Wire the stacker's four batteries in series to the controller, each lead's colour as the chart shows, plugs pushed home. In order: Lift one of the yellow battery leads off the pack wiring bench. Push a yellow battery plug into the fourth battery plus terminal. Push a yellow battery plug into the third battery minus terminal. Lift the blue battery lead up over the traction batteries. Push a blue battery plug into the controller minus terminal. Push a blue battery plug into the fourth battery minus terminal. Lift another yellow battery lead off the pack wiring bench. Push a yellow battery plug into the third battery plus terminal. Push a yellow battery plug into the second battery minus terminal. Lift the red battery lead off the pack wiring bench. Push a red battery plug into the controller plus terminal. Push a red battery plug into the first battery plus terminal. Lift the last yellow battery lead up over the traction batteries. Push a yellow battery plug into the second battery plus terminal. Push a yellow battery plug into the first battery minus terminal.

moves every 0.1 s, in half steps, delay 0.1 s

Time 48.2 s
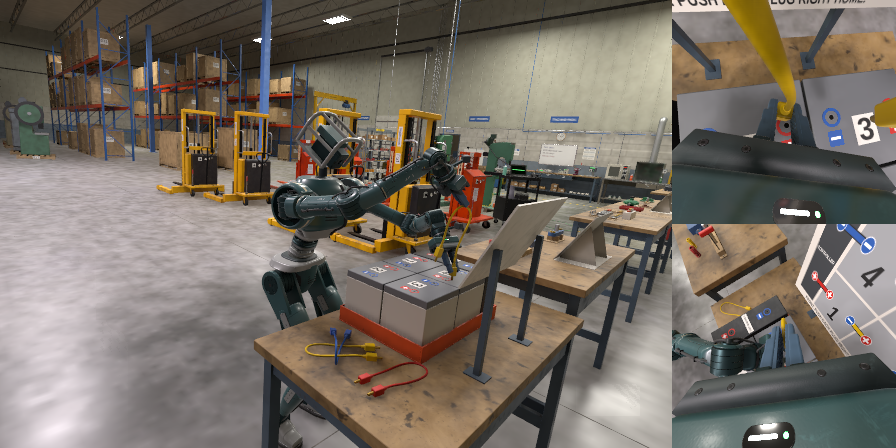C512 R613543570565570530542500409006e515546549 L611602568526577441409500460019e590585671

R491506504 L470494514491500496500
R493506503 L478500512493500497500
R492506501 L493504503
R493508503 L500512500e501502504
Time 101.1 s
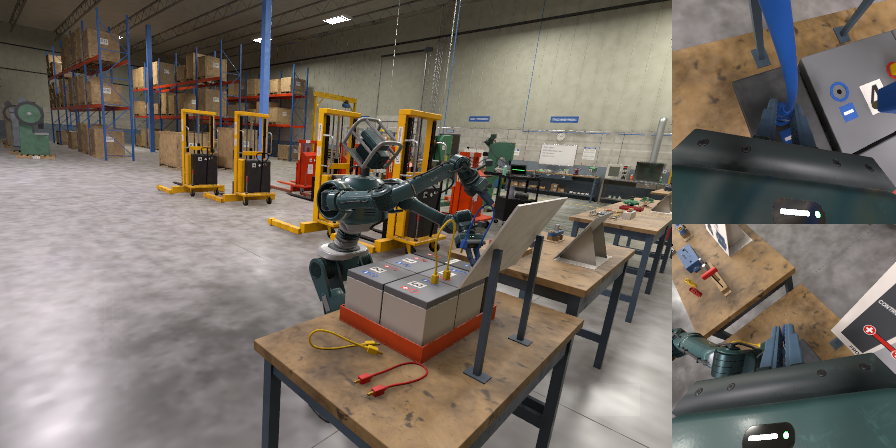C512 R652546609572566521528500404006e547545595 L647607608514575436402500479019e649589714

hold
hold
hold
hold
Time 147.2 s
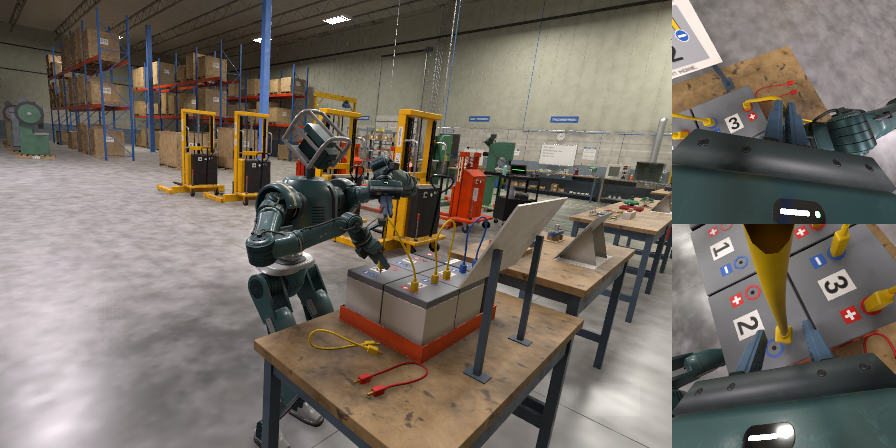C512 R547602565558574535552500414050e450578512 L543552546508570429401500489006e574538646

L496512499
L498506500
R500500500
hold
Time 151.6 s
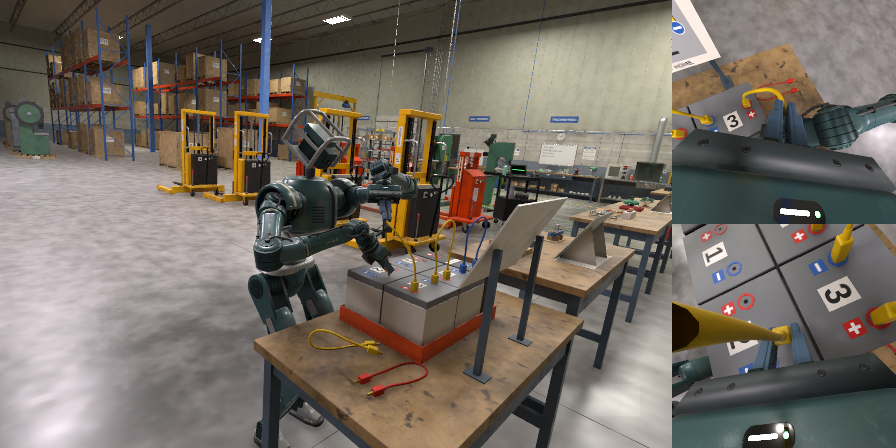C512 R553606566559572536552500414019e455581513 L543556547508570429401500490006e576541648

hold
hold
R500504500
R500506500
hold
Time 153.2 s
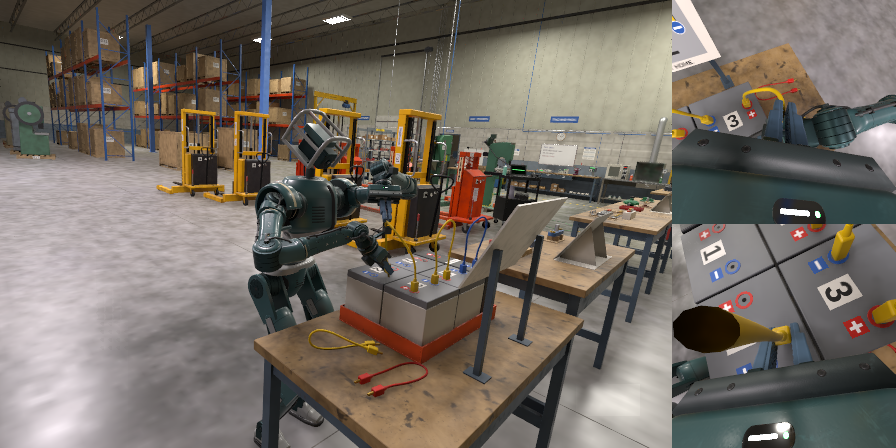C512 R552607566560572536552500414019e454582513 L543556548508570429401500490006e576541648

R471494508492500514500 L513506514
R465496509489500518500e507476495 L510506512e507500515
R463498509489500518500e509476496 L512508512e507500515
R463500511489500518500e509482496 L512508512e507502515
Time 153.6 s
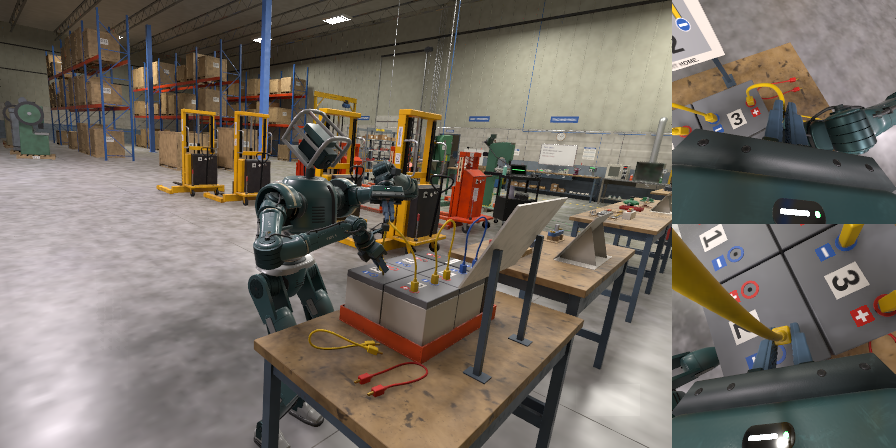C512 R547606567553579532551500414019e455579513 L546557550507569428401500490006e578542651

R465502511491500516500 L512508512
R477502506 L512506510
R492506501499500504500 L510506510
R500512500 L512506510
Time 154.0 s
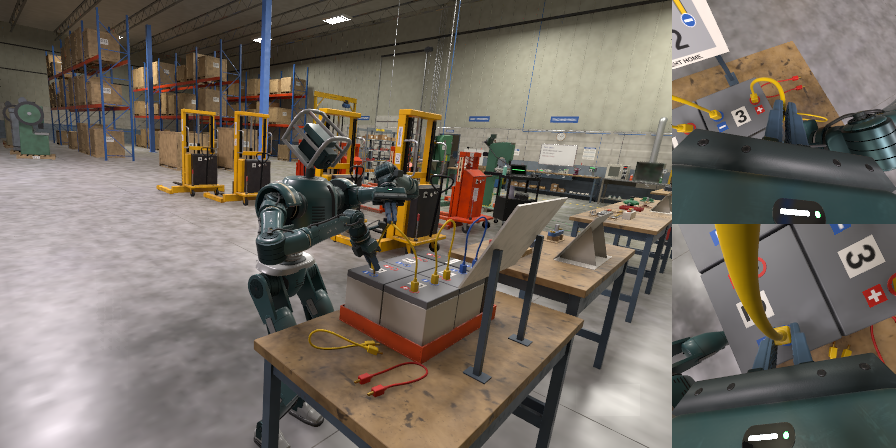C512 R540606569545586526551500414019e457576512 L548558553508570428401500490006e580543654

R500516500 L512506510
R500510500 L507504507
hold
R500502502
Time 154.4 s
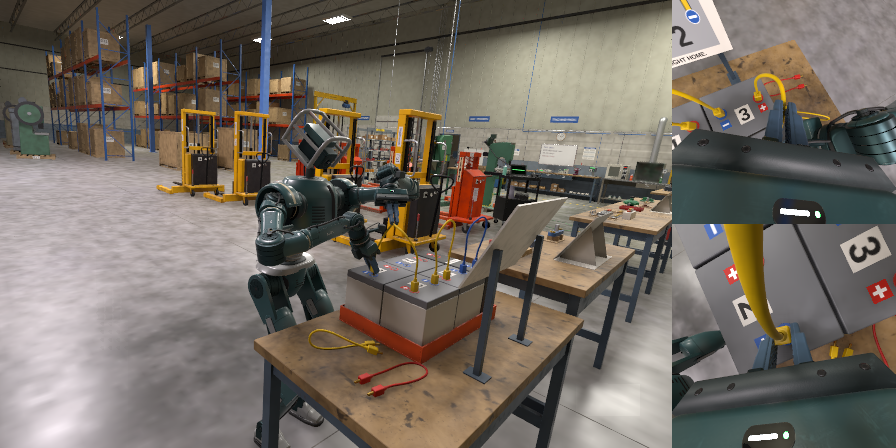C512 R540609569544586526551500414019e456577512 L550559555508569428401500490006e581544657

hold
R500504502 L500502500500500500540
R502518502 L500502500500500500540
R505532503 L500502500500500500540
R507534505 L502500500500500502540
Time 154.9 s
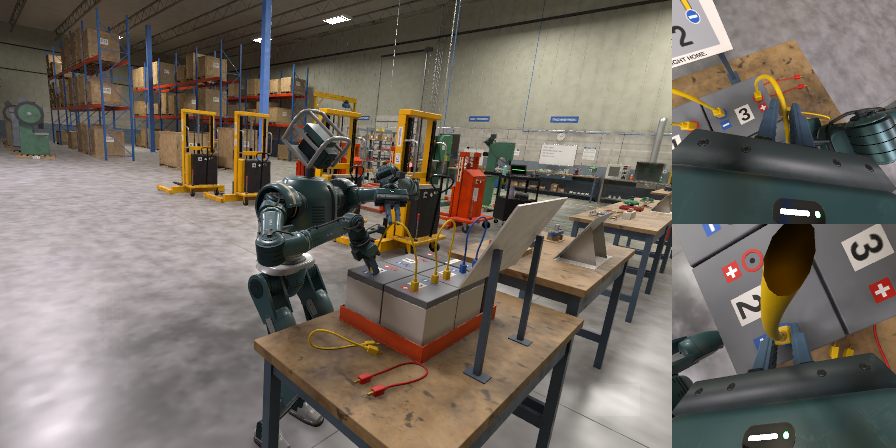C512 R540610569544586526551500414019e456578513 L550559555508569428401500490021e581544657

R507536507 L502500500500500502540
R507534507 L503498504500500500535
R507532505 L504496511
R503522504 L505486526
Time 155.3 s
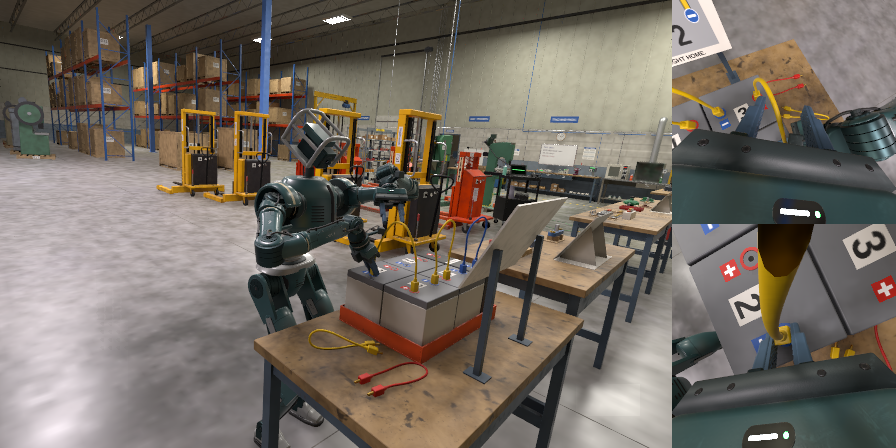C512 R540611569545585526551500414019e456578513 L550559555508569428401500490054e581544657

R500510502 L501478538
R500504500 L497472549
R500502502 L493470550
R500500502 L496480533
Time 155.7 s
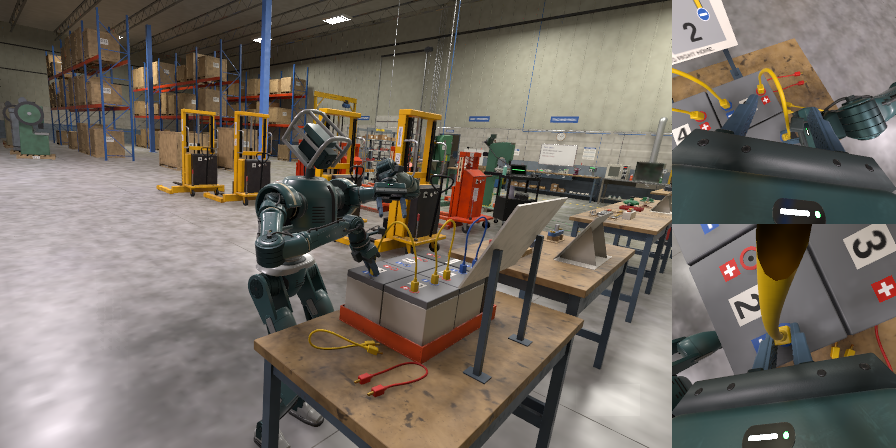C512 R540611569544586526551500414019e456578513 L550554564508569428401500490070e582542663

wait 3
R500498500
R498496500
hold
hold
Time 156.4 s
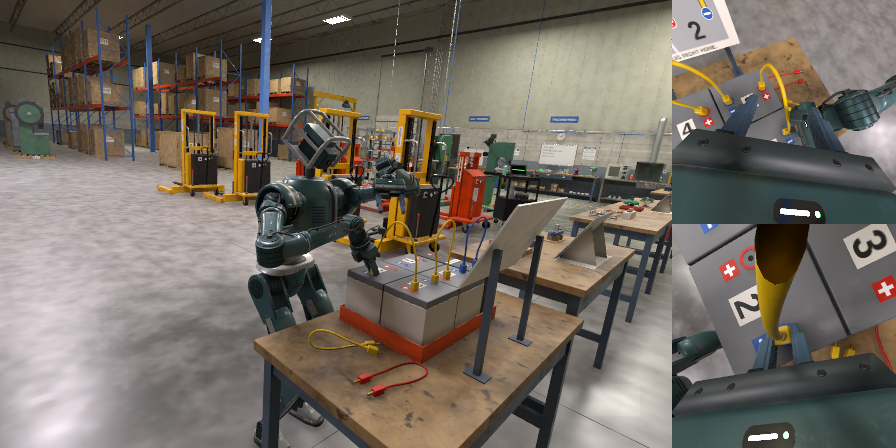C512 R540611569544586526551500414019e456578513 L549553567508569428401500490070e583541666

hold
R500504502502500498500
R503514504501500496500
R505524503503500495500
R507534505
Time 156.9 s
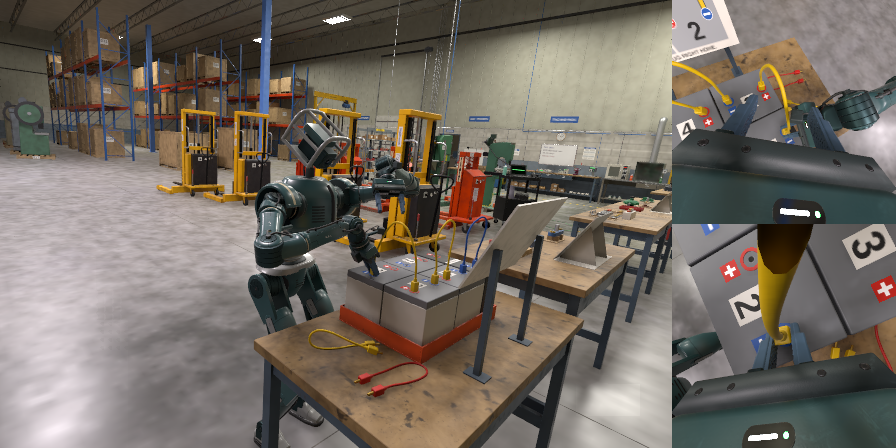C512 R540611569545585527551500414019e455579513 L549552567508569428401500490070e583541666

R507536505502500498500
R507536505502500498500
R507536505502500498500
R505536505
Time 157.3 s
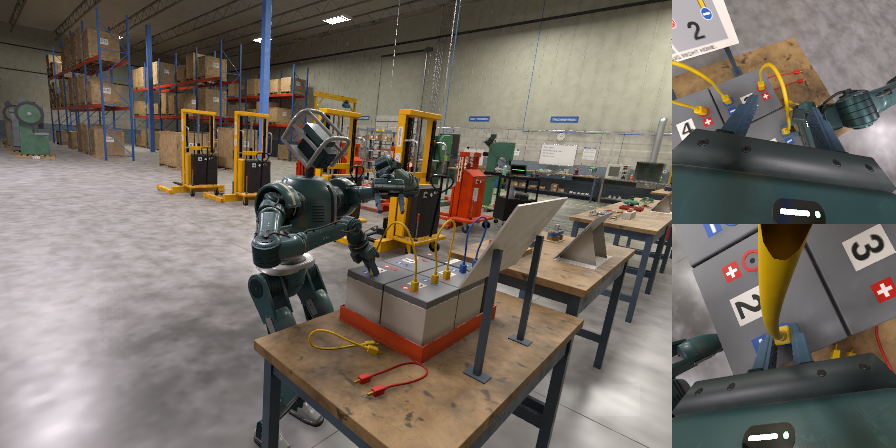C512 R540611569547583528552499414019e454579513 L549552567508569428401501490070e583541666

R502524502502500500500
R498512500
R498506498
R498502500
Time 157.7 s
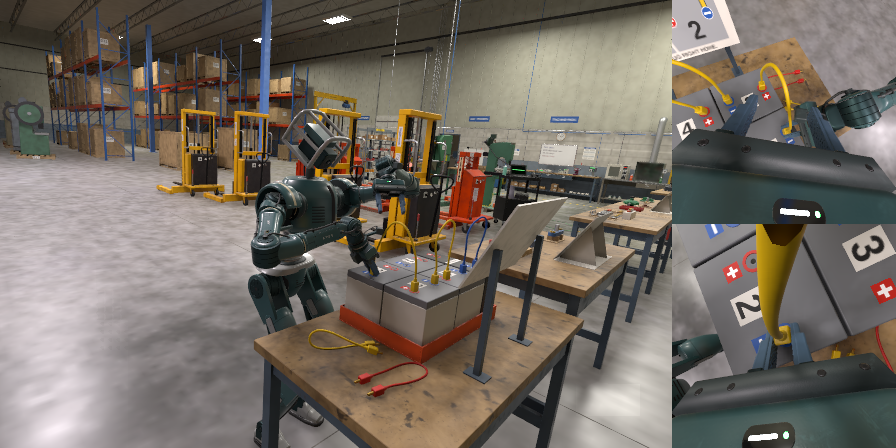C512 R540611569548583529552500415019e453579512 L550553567508569428401500490070e583541666

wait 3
R498498498
hold
R496496499
hold
hold
R498504500502500498500
R500510502503500495500
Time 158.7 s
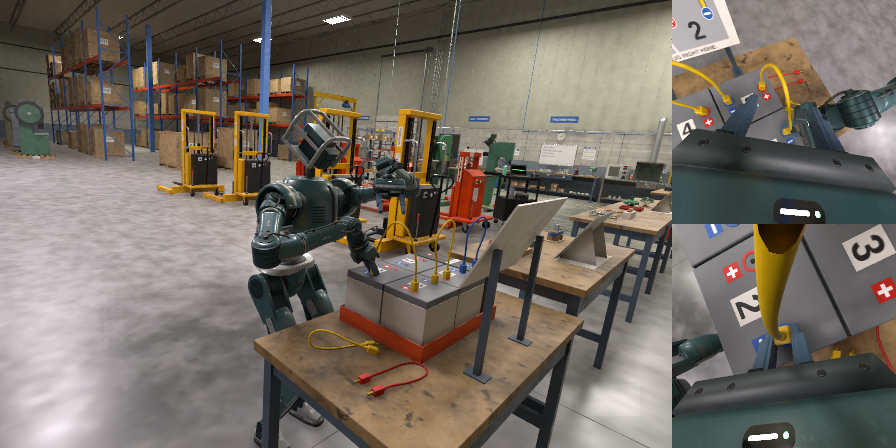C512 R540611569547583529552500415019e453579512 L550553567508569428401500490070e583541666

R503522504
R505532503
R505536503502502498500
R503536504502502498500
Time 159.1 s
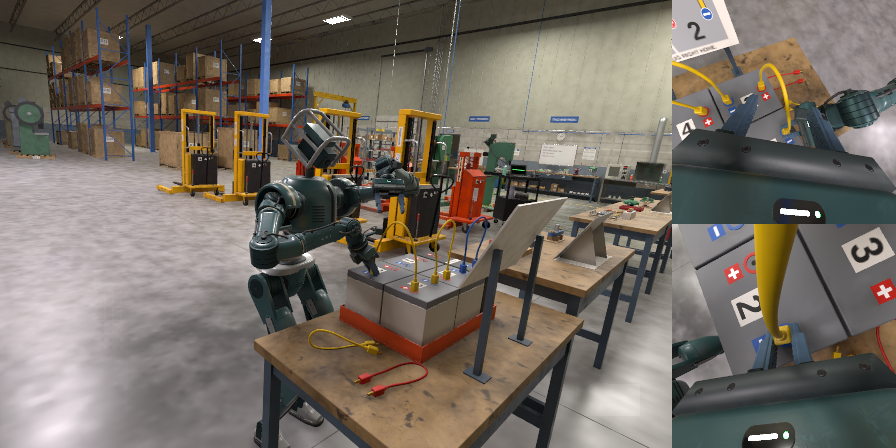C512 R540611569549582530552500415019e452580513 L549552567508569428401501490070e583541665

hold
R502534502502502500500
R498522500
R493510497
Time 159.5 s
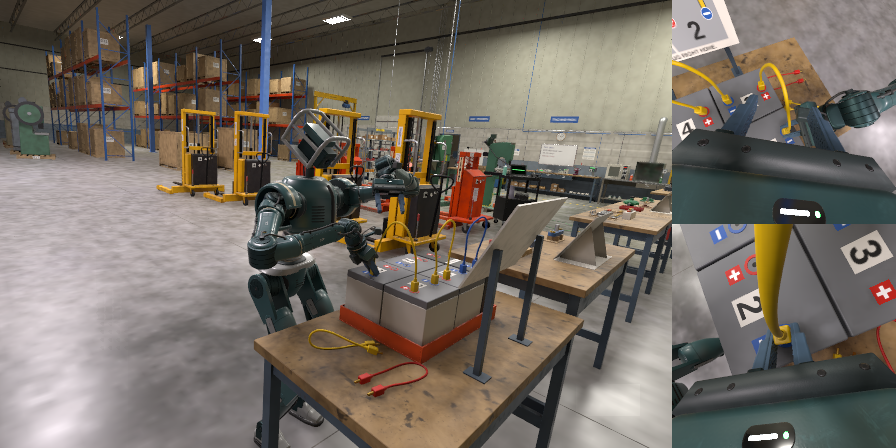C512 R540611569551580531552499415019e451580513 L549552567508569428401501490070e583541666

R493504497
R493500497
R493498497
hold
R493498497
